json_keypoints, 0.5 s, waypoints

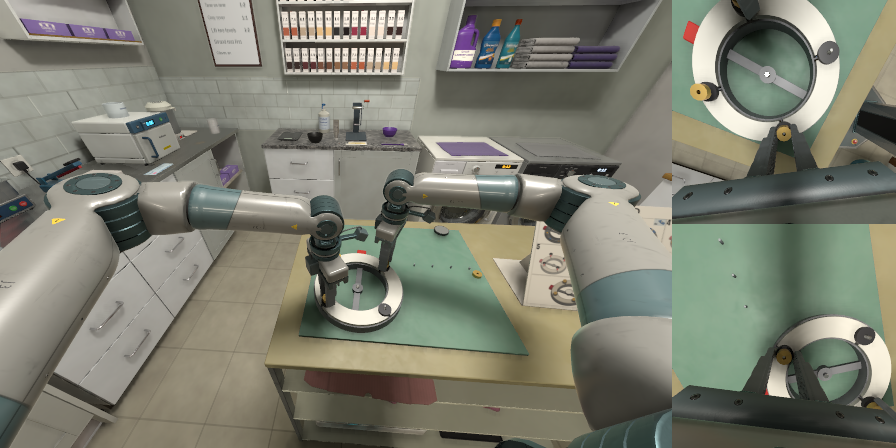R 573 -297 906, 0 0 -100, -70 72 1, 37. L 497 -96 904, 0 0 -100, -98 -21 0, 24. Base. Camera 141 -24 1417, 78 -20 -60, -26 -97 0
{"right": {"points": [573.1, -297.5, 1026.3, 592.3, -317.4, 906.2, 552.9, -276.9, 906.5]}, "left": {"points": [497.3, -95.3, 1024.3, 475.7, -100.3, 904.4, 518.8, -91.1, 904.3]}, "base": [0.0, 0.0, 0.000]}

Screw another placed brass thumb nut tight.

{"right": {"points": [572.3, -297.6, 1025.6, 573.3, -306.8, 905.6, 570.5, -287.0, 905.7]}, "left": {"points": [497.3, -95.4, 1024.9, 476.8, -115.4, 904.9, 517.9, -75.8, 904.9]}, "base": [0.0, 0.0, -0.001]}
